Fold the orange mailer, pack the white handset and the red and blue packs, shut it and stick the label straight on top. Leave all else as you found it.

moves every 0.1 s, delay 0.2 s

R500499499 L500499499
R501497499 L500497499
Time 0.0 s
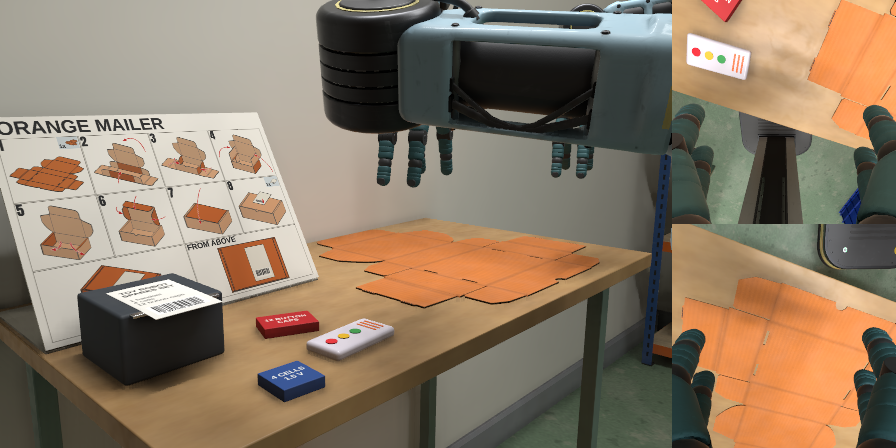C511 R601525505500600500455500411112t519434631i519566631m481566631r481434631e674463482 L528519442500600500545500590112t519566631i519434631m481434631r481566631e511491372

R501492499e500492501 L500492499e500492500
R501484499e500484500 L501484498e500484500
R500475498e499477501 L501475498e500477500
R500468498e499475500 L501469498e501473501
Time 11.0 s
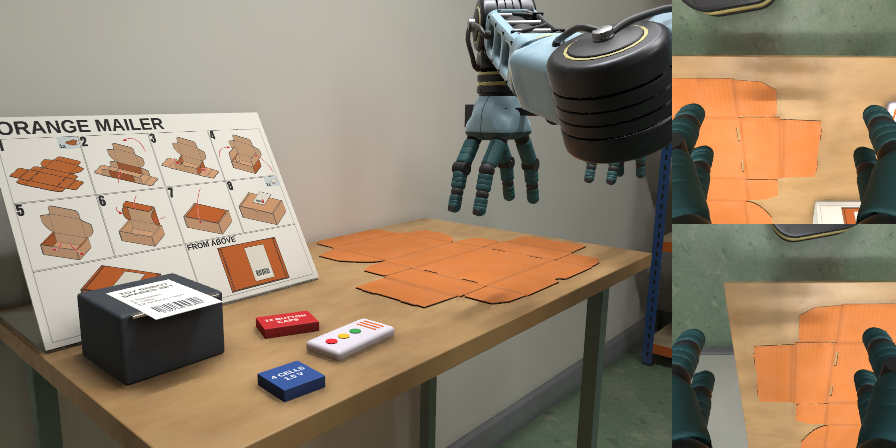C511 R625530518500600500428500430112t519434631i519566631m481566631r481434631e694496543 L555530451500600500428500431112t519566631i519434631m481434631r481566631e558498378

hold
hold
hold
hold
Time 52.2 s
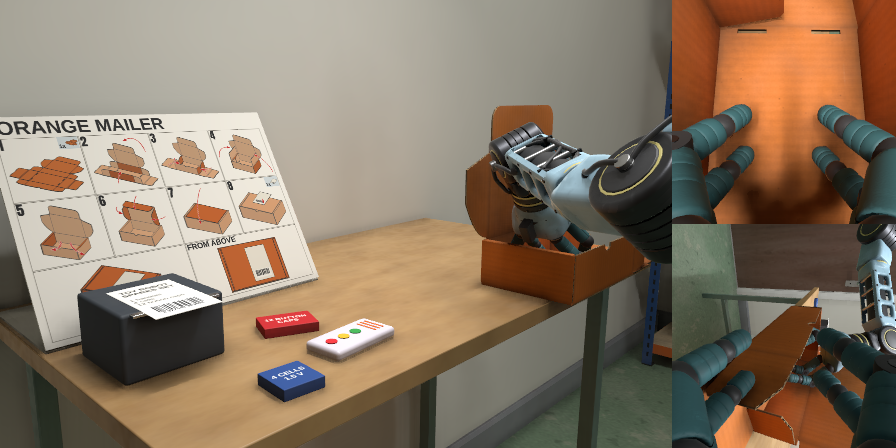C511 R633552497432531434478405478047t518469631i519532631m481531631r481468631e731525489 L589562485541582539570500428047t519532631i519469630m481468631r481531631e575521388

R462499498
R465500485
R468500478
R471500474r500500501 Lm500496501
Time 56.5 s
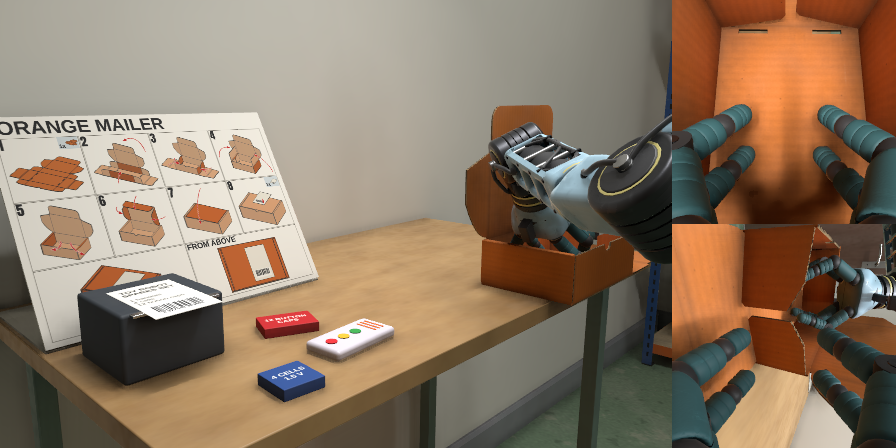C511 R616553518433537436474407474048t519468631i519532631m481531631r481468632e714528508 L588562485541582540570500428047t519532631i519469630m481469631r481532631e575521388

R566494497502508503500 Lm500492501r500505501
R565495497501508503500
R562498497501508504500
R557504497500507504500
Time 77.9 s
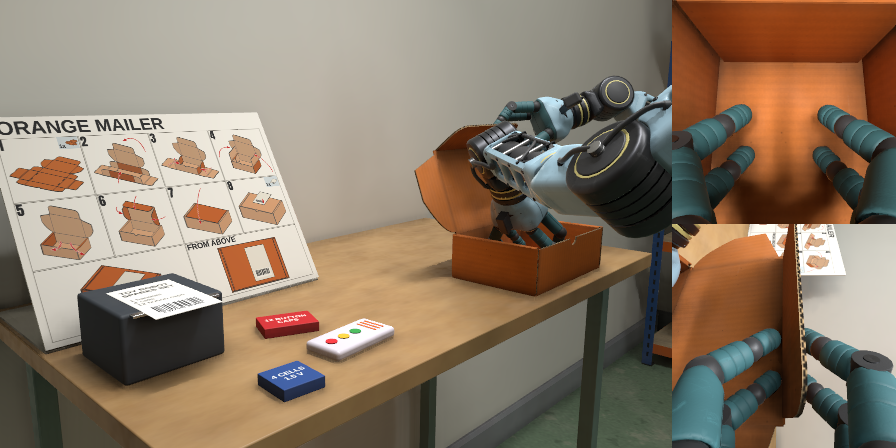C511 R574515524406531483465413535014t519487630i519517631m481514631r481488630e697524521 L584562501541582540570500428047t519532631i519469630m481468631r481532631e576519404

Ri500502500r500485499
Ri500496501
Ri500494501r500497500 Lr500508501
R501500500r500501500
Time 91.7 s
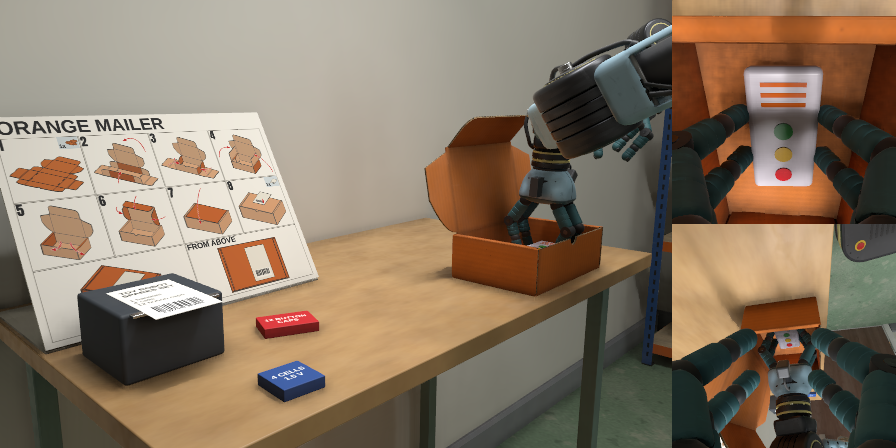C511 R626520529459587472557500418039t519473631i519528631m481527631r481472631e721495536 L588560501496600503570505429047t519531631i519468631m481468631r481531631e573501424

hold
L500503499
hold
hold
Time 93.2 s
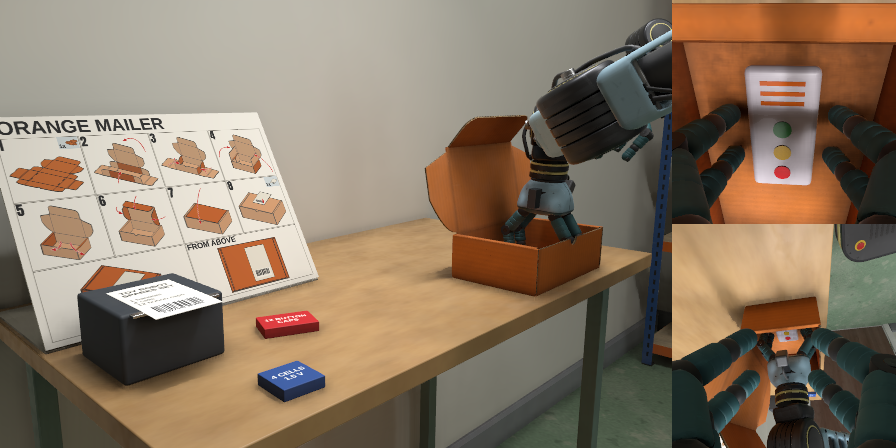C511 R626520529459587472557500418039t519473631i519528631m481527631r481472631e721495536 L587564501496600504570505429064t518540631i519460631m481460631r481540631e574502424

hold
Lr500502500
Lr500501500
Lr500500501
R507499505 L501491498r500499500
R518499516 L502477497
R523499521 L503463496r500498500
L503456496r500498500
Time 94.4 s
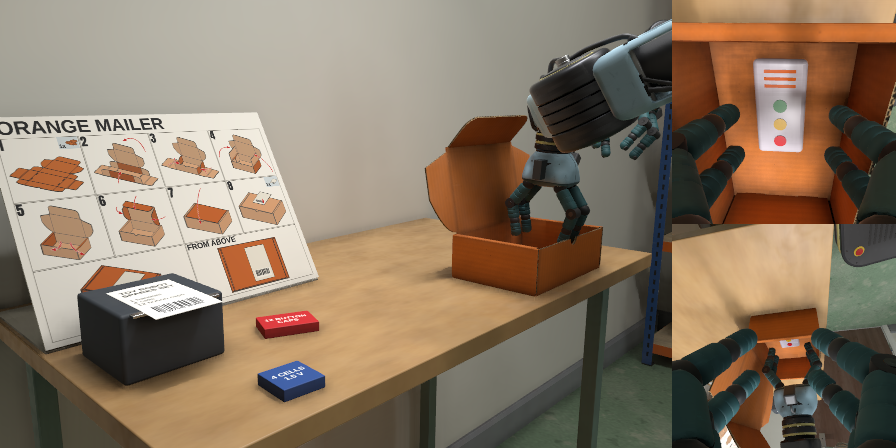C511 R632520535458586471557500418039t519473631i519528631m481527631r481472631e726494534 L589550500496600504570506429065t518540631i519460631m481460631r481541631e571499424

L525476474
L517486482
hold
L502498497
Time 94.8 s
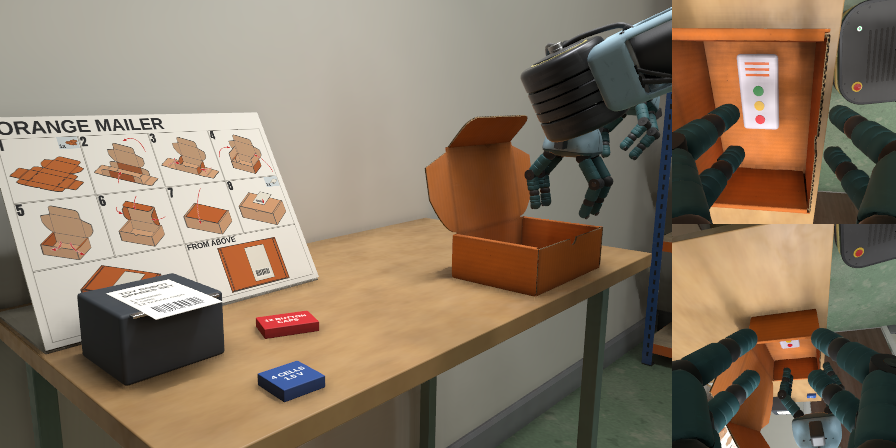C511 R632520535459587471557500418039t519473631i519528631m481527631r481472631e726494534 L595539493496600505570507429065t518541631i519460631m481460631r481541631e568496421

hold
hold
hold
hold
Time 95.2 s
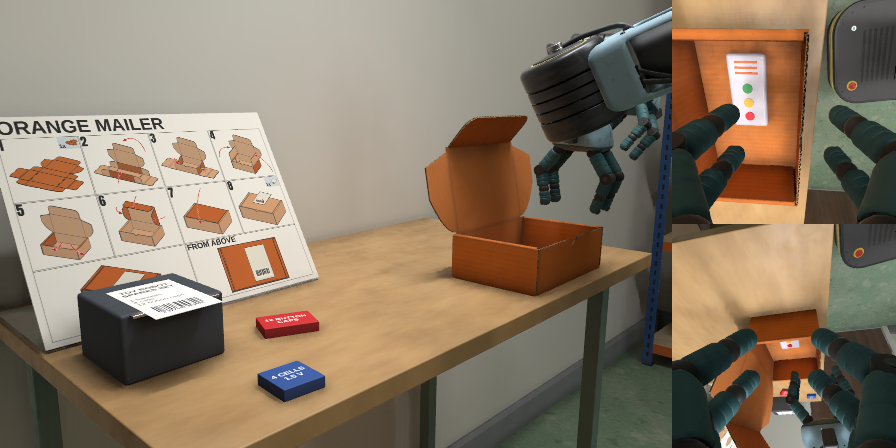C511 R632520535459587472557500418039t519473631i519528631m481527631r481472631e726494534 L597537492496600504570506429065t518541631i519460631m481460631r481541631e568496421

R500499498
L500500499
hold
R500499498
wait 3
R500494499e499496500 L500495498e500494501
R500487499e499488500 L500487498e500486501
R501477499e499479500 L500477499e500477501
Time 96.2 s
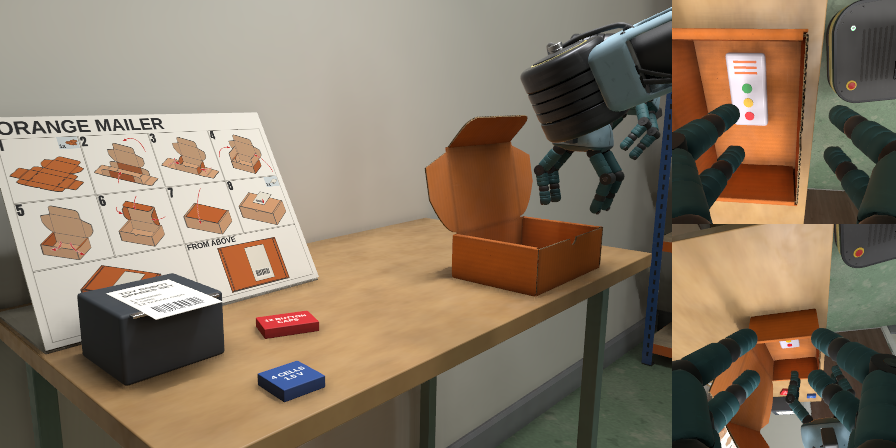C511 R632520535459587472557500418039t519473631i519528631m481527631r481472631e726494534 L597537491496600504570506429065t518541631i519460631m481460631r481541631e568496421

R501470498e499472501 L500470499e500472501
R501466498e499469502 L501466499e500469502
R500467498e499470502 L501467498e500470501
R500469499e499471501 L500470498e500471501
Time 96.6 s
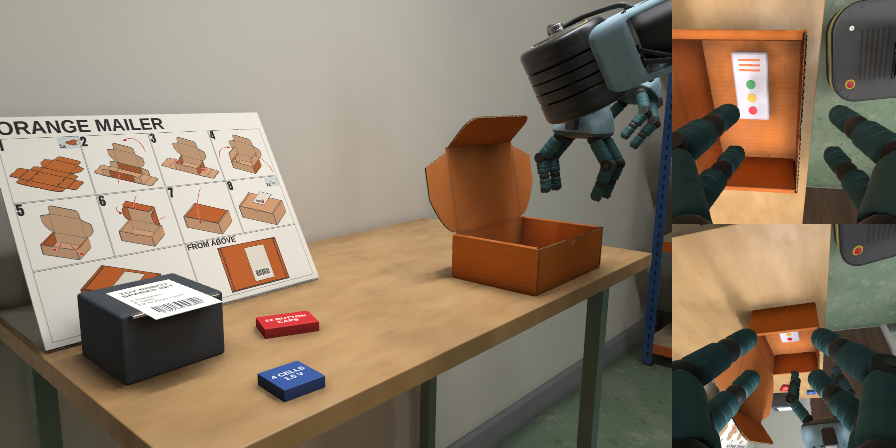C511 R632515535459587472557500418039t519473631i519528631m481527631r481472631e726488534 L597532491496600504570506429065t518541631i519460631m481460631r481541631e567490421

R500474499e500473500 L500475499e500473500
R501482498e501479499 L500482499e501479500
hold
R501497498
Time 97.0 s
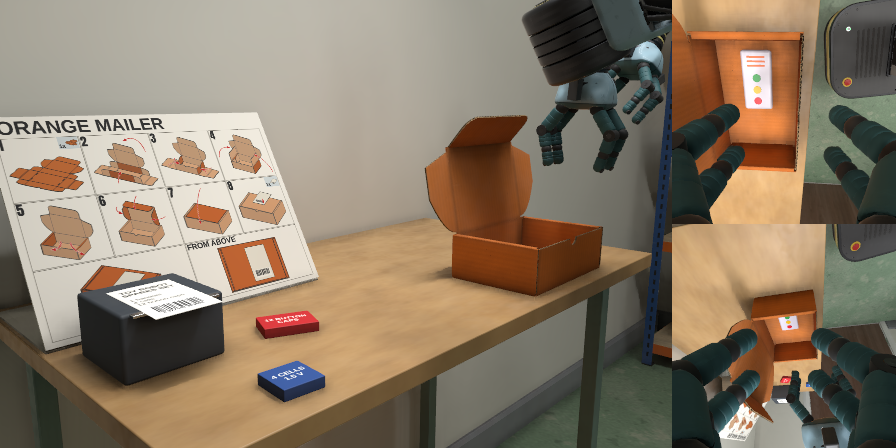C511 R632504535459587472557500418039t519473631i519528631m481527631r481472631e726478534 L597521491496600504570506429065t518541631i519460631m481460631r481541631e567480421

R500499499
hold
hold
hold
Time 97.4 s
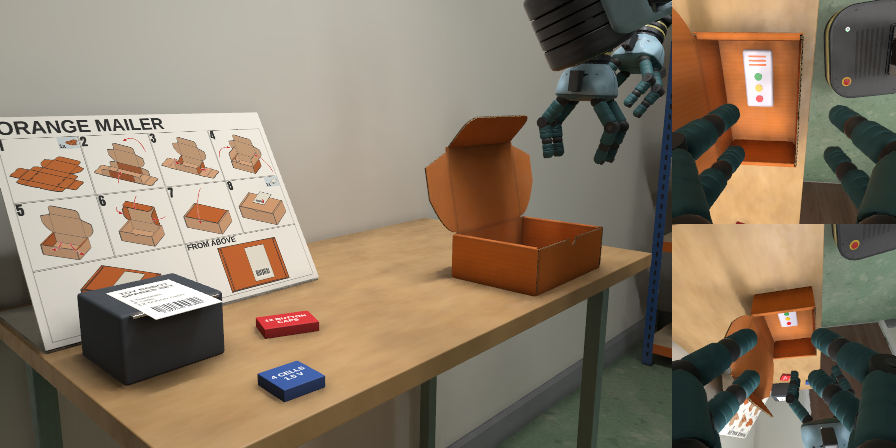C511 R632501535459587472557500418039t519473631i519528631m481527631r481472631e726475534 L597518491496600504570506429065t518541631i519460631m481460631r481541631e567477421

B501503498
B503514490
B507530479
B510543469
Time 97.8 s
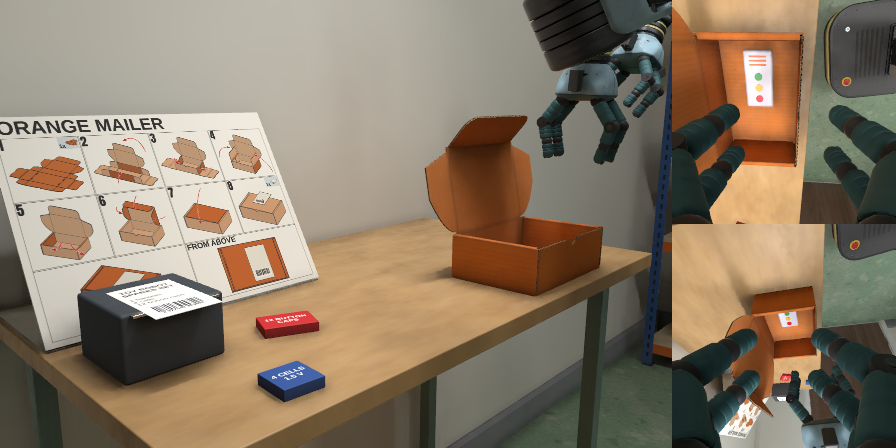C511 R632501535459587472557500418039t519473631i519528631m481527631r481472631e726475534 L597518491496600504570506429065t518541631i519460631m481460631r481541631e567477421

B512550465
B512549466
B510541471
B506526480
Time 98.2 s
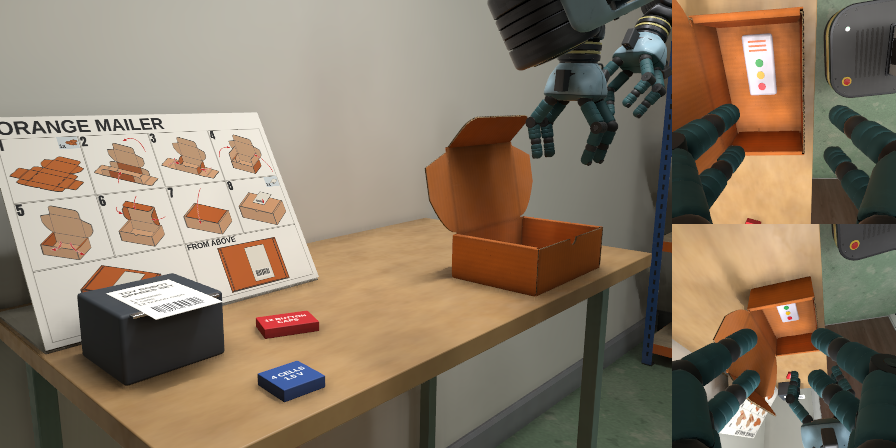C511 R628501527457587475550500413039t519473631i519528631m481527631r481472631e722475519 L590518486496600504564506423065t518541631i519460631m481460631r481541631e554477418

B503511492
hold
hold
hold
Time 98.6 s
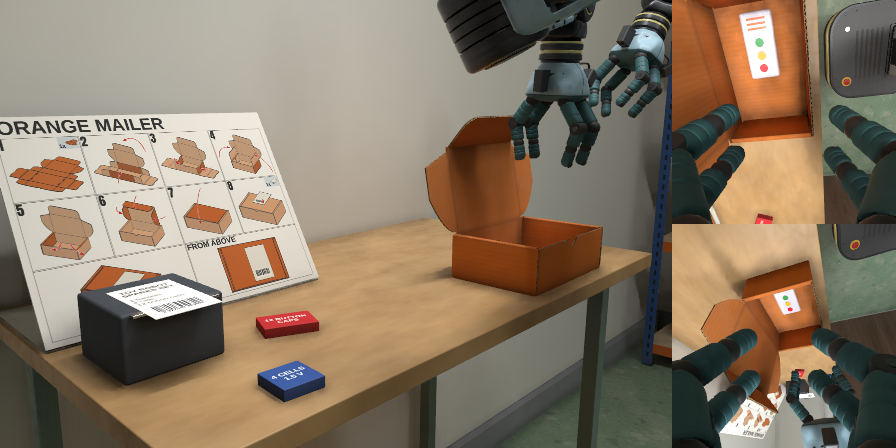C511 R624500521456587478545500411039t519473631i519528631m481527631r481472631e718475508 L583518483497600505559506420065t518541631i519460631m481460631r481541631e545477418

hold
hold
hold
hold
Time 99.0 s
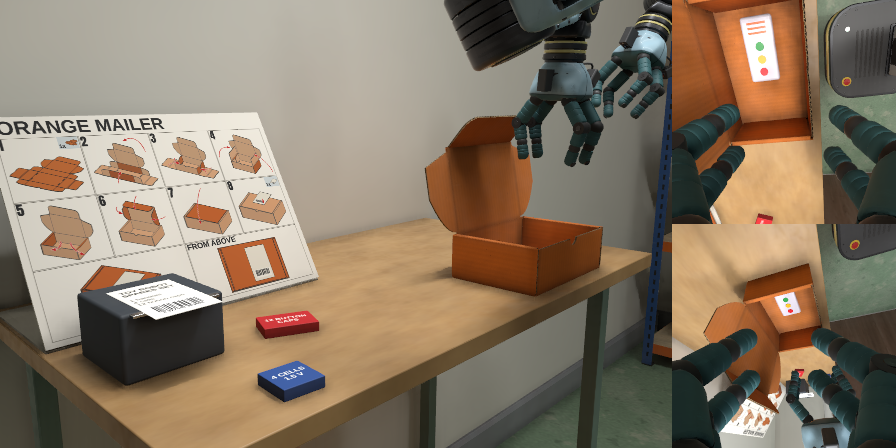C511 R625501522455587478545500411039t519473631i519528631m481527631r481472631e718475508 L584518484496600504560506420065t518541631i519460631m481460631r481541631e545477418

L482503487500502500500t500502500i500498500m500497500r500502500
L462506474500503500500
L445508463499504499500
L441509460499504499500
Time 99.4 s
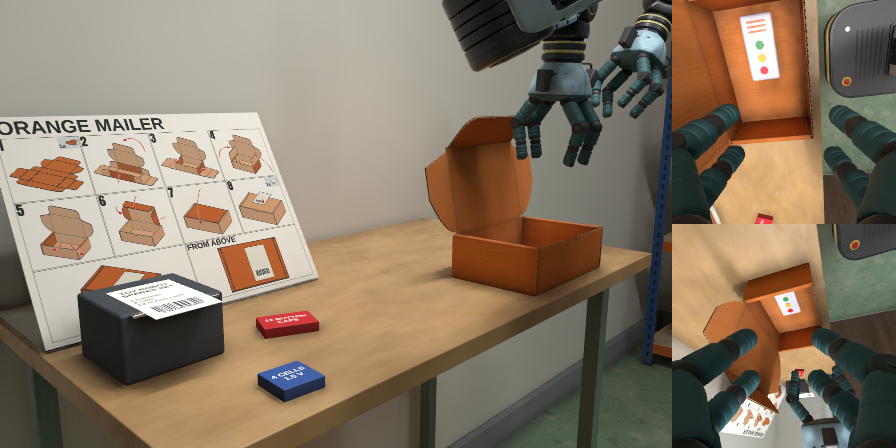C511 R625501522455587478545500411039t519473631i519528631m481527631r481472631e718475508 L583518483496600504559506419065t518541631i519459631m481460631r481541631e544477417

L441509461499505500500
L443509462499505500500
L443508462498505500500
L442509461498504500500e486489450
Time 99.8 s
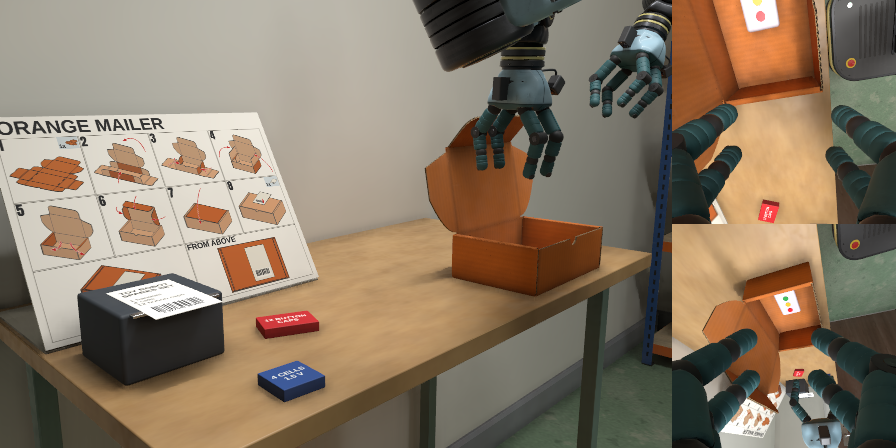C511 R624501522455587478545500411039t519473631i519528631m481527631r481472631e718475508 L566521472498600504556505417068t518542631i519458631m481457631r481542631e534478400

L442509461498504500500
L442509461499504500500
L442509461499505500500
L443509462499505500500
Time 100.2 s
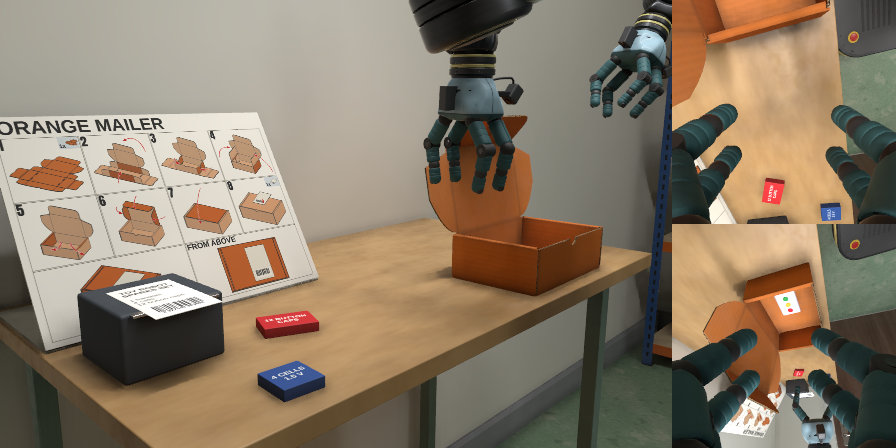C511 R625501522455587478545500411039t519473631i519528631m481527631r481472631e718475508 L547524460498600503551503414068t518542631i519458631m481457631r481543631e528475382

L443509462499505500500
L443509462499504500500
L442509461499504500500
L443509462499504500500
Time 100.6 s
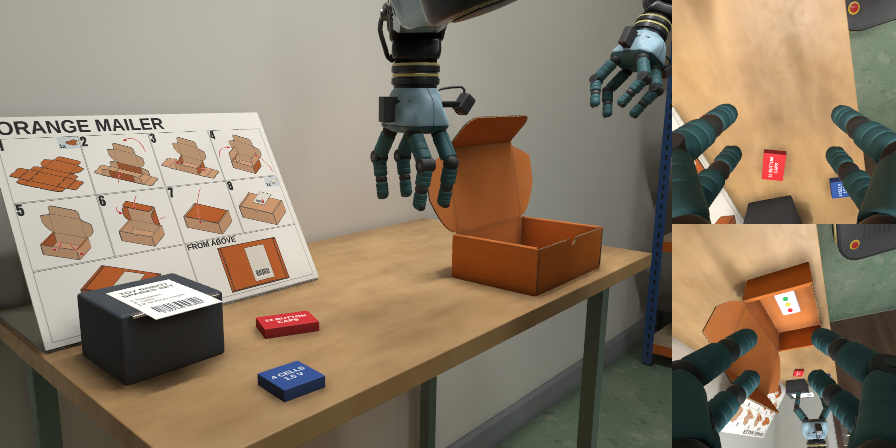C511 R625501522455587478545500411039t519473631i519528631m481527631r481472631e718475508 L524528446499600502545502411068t518542631i519458631m481457631r481543631e528471368

L443509462499505500500
L444509464499505501500
L446513476499504501500
L451519491e496504521
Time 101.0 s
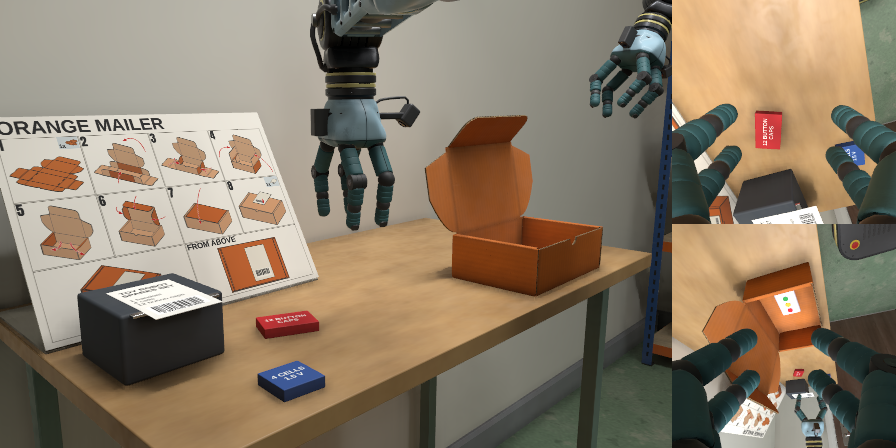C511 R624501522455587478545500411039t519473631i519528631m481527631r481472631e718475508 L504531433501600501540501408068t518542631i519458631m481457631r481543631e528469360

L468531508499501501500
L484539518
L497532517
hold
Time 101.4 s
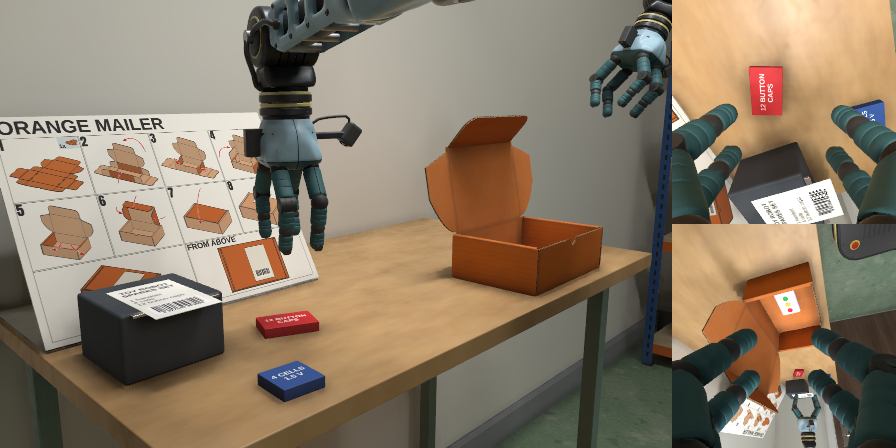C511 R624501522455587478545500411039t519473631i519528631m481527631r481472631e718475508 L487538428501600500537500407068t518542631i519458631m481457631r481543631e528470364

hold
hold
hold
L501500500
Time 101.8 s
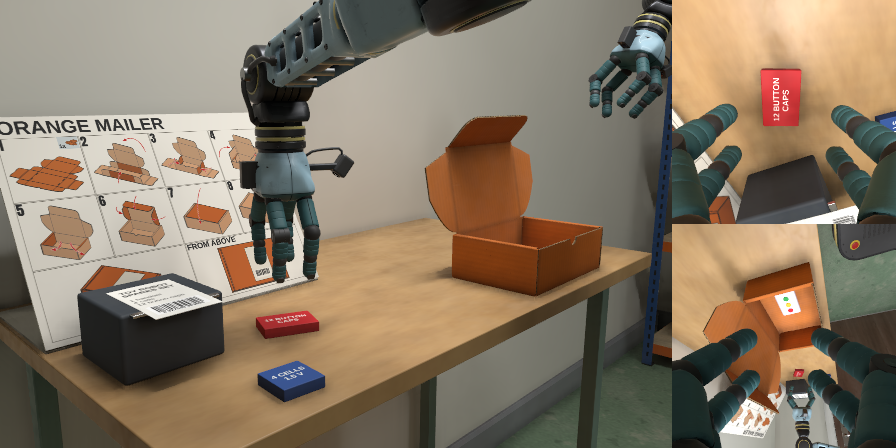C511 R624501522455587478545500411039t519473631i519528631m481527631r481472631e718475508 L486546432500600500537500407068t518542631i519458631m481457631r481543631e528473370

hold
L501500500
L501500501
hold
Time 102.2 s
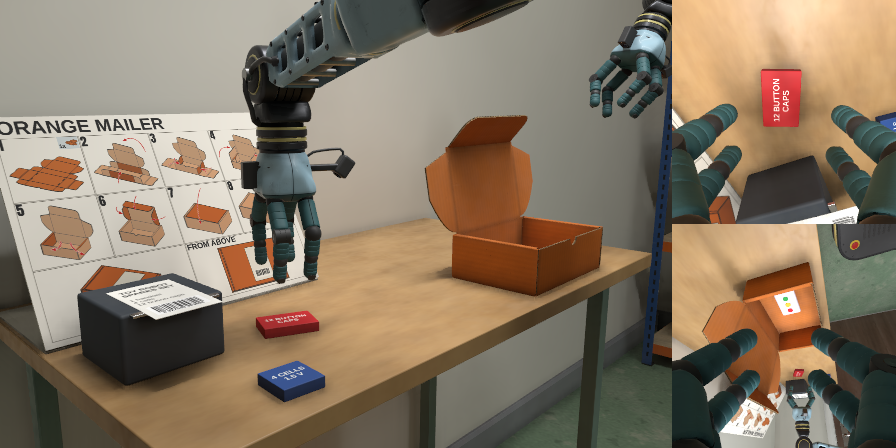C511 R624501522455587478545500411039t519473631i519528631m481527631r481472631e718475508 L486546432500600500537500407068t518542631i519458631m481457631r481543631e528473370

hold
L501499499
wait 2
L501512500t500497500i500504500m500504500r500496500
L501525501t500489500i500515499m500515499r500484499
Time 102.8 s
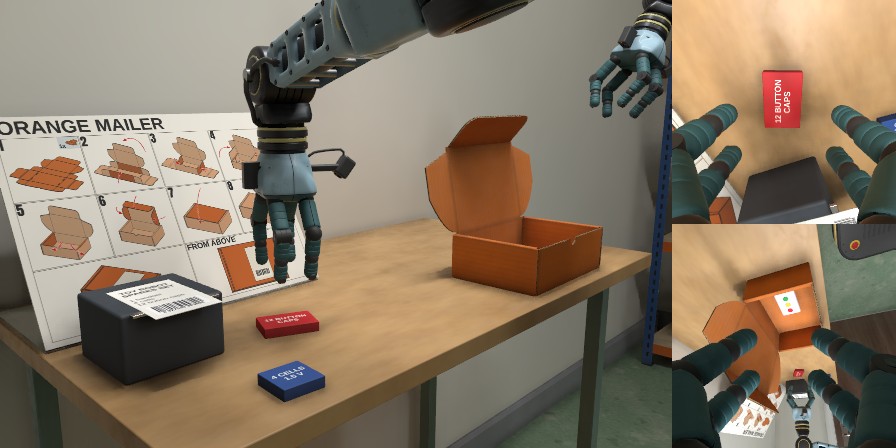C511 R624501522455587478545500411039t519473631i519528631m481527631r481472631e718475508 L486546433500600500537500407068t518542631i519458631m481457631r481543631e528473371

L501534502t500495500i500506500m500506500r500493500
L501533501t500501500i500498500m500499500r500502500
L501528500
L501522500r500505500
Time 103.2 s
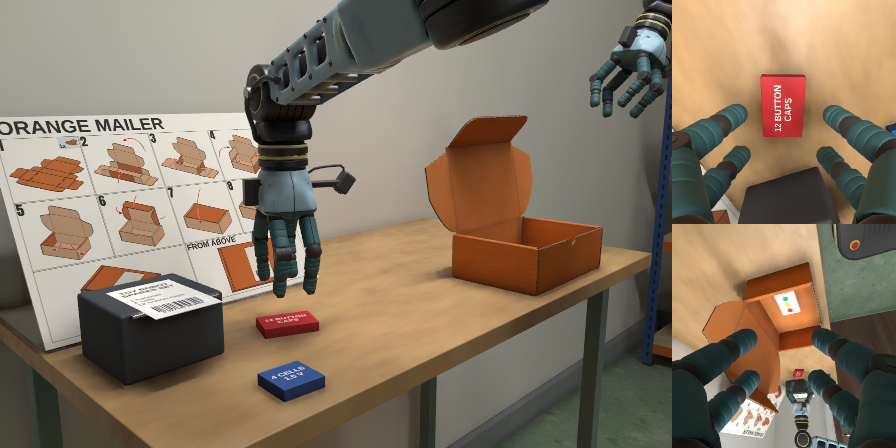C511 R624501522455587478545500411039t519473631i519528631m481527631r481472631e718475508 L486553433500600500537500407052t518535631i519467631m481466631r481533631e529476373

L502519499
L501517499
L501511499m500499500
hold
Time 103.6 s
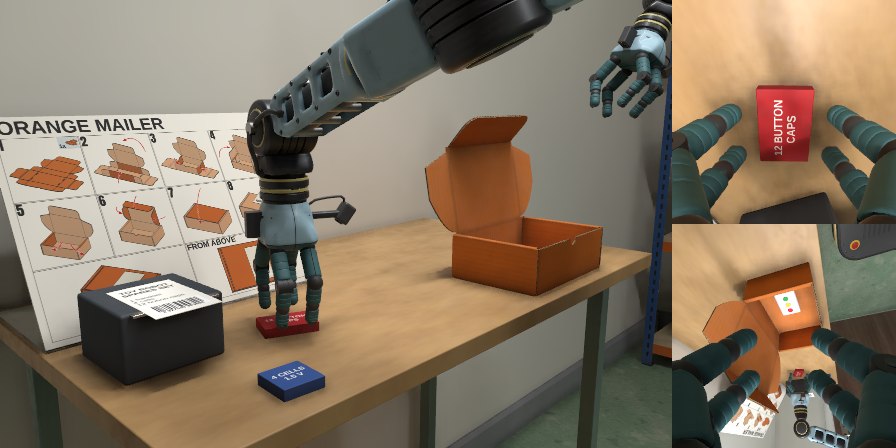C511 R624501522455587478545500411039t519473631i519528631m481527631r481472631e718475508 L486562433500600500537500407062t518539631i519461631m481461631r481539631e530480377

L500501499
hold
hold
Lt500495500i500505500m500505500r500495500
hold
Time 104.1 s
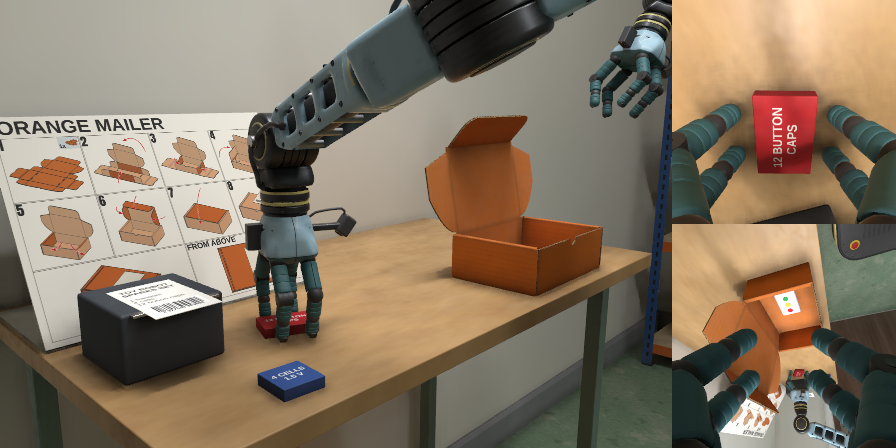C511 R624501522455587478545500411039t519473631i519528631m481527631r481472631e718475508 L486565433500600500537500407062t518539631i519461631m481461631r481539631e531481378

Lt500495500m500505500r500495500
Lt500495500i500505500m500505500r500495500
Lt500495500i500505500m500505500r500495500
Lt500495500i500505500m500505500r500495500
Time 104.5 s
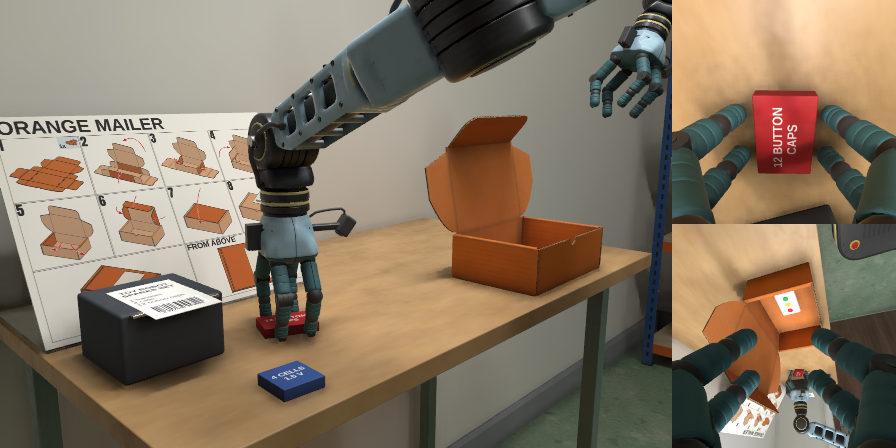C511 R624501522455587478545500411039t519473631i519528631m481527631r481472631e718475508 L486565433500600500537500407054t518535631i519465631m481465631r481535631e531481378

Lt500495500i500505500m500505500r500495500
Lt500495500i500505500m500505500r500495500
Lt501500500i500501500m500502500r500495500
Lt500498499i500504499m500504499r500496499
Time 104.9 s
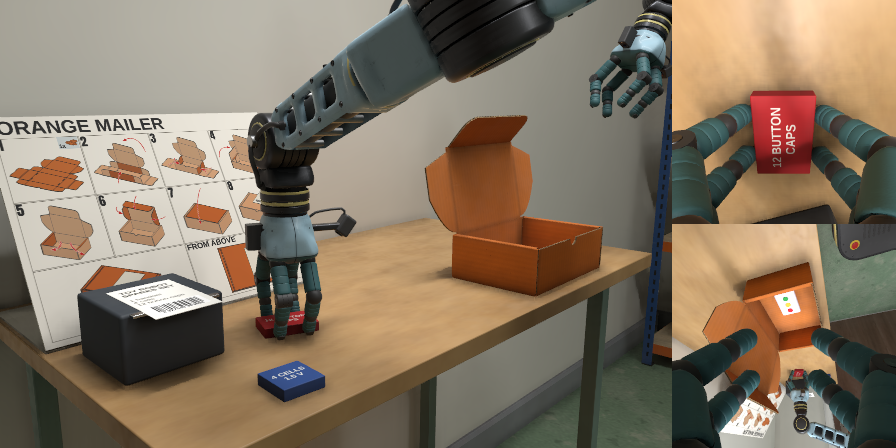C511 R624501522455587478545500411039t519473631i519528631m481527631r481472631e718475508 L486565433500600500537500407042t518528631i519470632m481470631r481529631e531481378

Lt500494499i500510498m500510498r500492498
Lt500491498i500515496m500515496r500487497
Lt500491498r500487497
Lr500487497
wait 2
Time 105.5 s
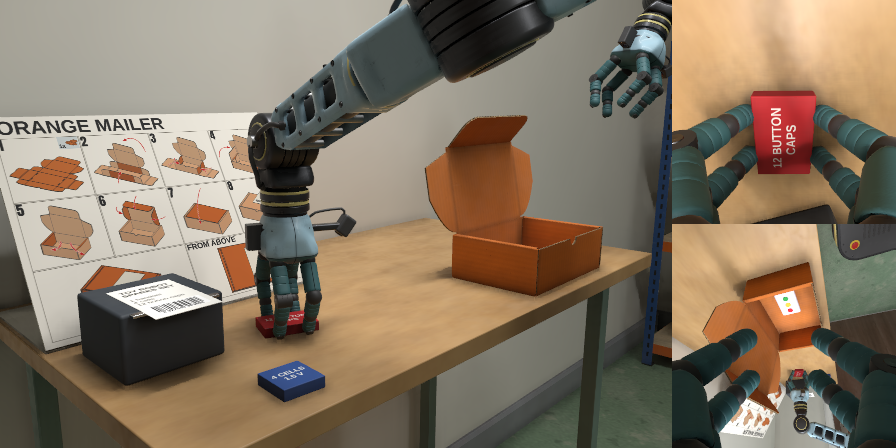C511 R624501522455587478545500411039t519473631i519528631m481527631r481472631e718475508 L486565433500600500537500407039t519527631i519472631m481472631r481528631e531481378

hold
hold
L501499498
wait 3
L500491499
L500482499
L500473499
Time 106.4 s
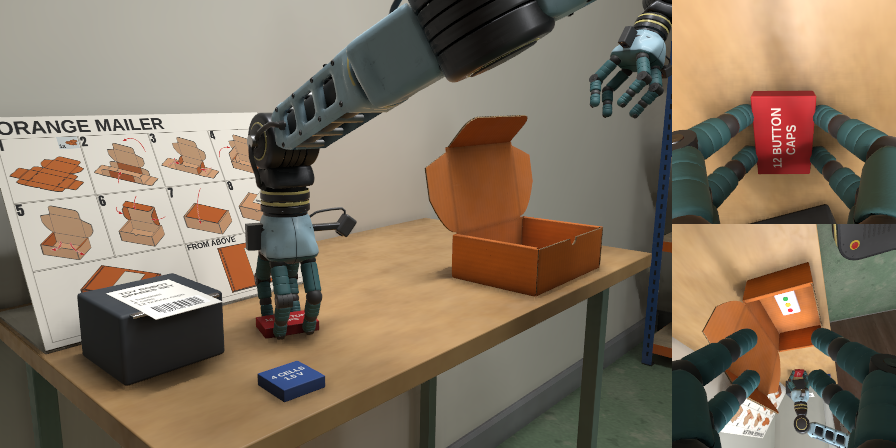C511 R624501522455587478545500411039t519473631i519528631m481527631r481472631e718475508 L486565433500600500537500407039t519527631i519472631m481472631r481528631e531481377

L499469498
L497461496
L495453493e493481486
L498450489e493478481
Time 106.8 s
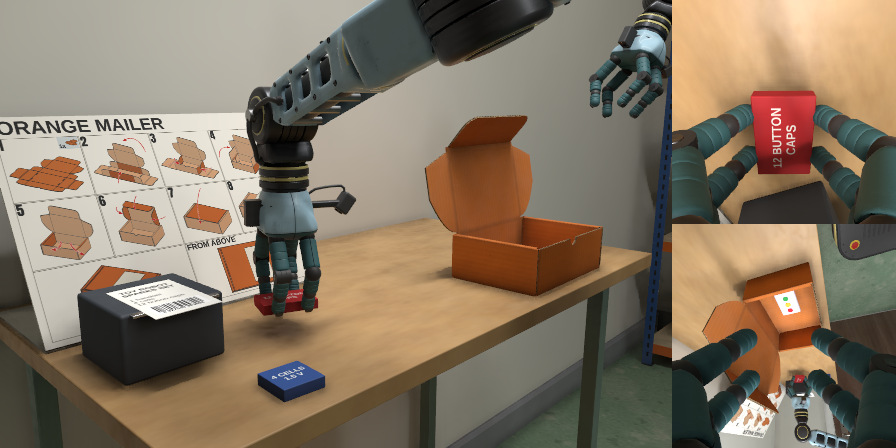C511 R624501522455587478545500411039t519473631i519528631m481527631r481472631e718475508 L486556433499600500537500407039t519527631i519472631m481472631r481528631e530478374

L504451485
L518461484
L532471488500498499500
L544485502500496499500
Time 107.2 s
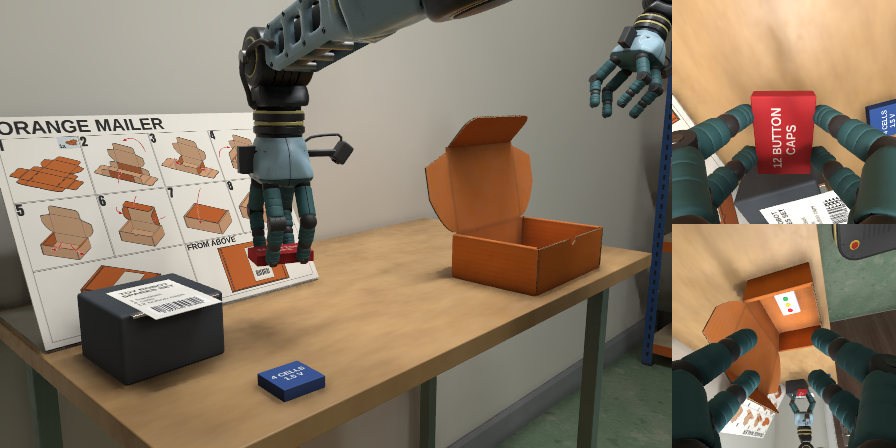C511 R624501522455587478545500411039t519473631i519528631m481527631r481472631e718475508 L486539429499600500537501407039t519527631i519472631m481472631r481528631e528471367

L551495517501494499500
L555503530501493499500
L556505536501493499500
L557506537501493499500
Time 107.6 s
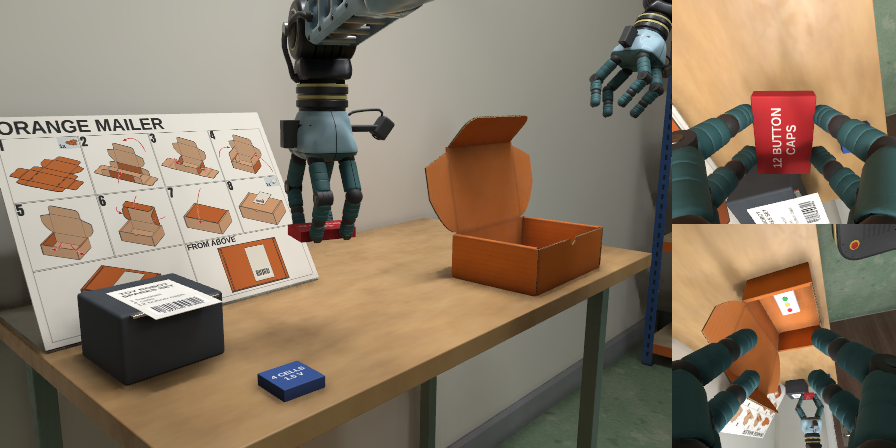C511 R625501522455587478545500411039t519473631i519528631m481527631r481472631e718475508 L498534429499600500540501408039t519527631i519472631m481472631r481528631e528468359

L556506536501493500500e499511527
L556506536501493500500
L556505536501492500500
L556505536501492500500
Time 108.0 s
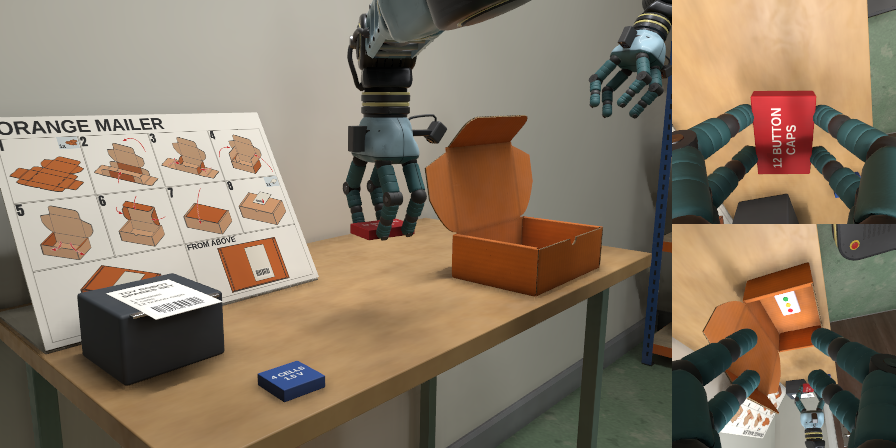C511 R624501522455587478545500411039t519473631i519528631m481527631r481472631e718475508 L517536442499600501548501412039t519527631i519472631m481472631r481528631e528473366

L556505536501493500500
L555505536502493500500
L555505536502493500500
L554505536502493500500
